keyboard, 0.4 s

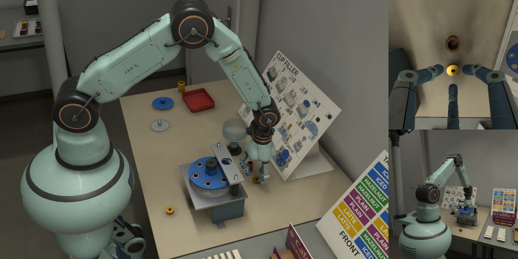R 194 889 880, -1 100 0, 97 1 -23, 40, tips 0 -28 147, 24 14 147, -24 14 146. Base. Camera 1727, -1 62 78, 100 2 0

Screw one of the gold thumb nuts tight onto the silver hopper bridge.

> a1 f19 w1 q10
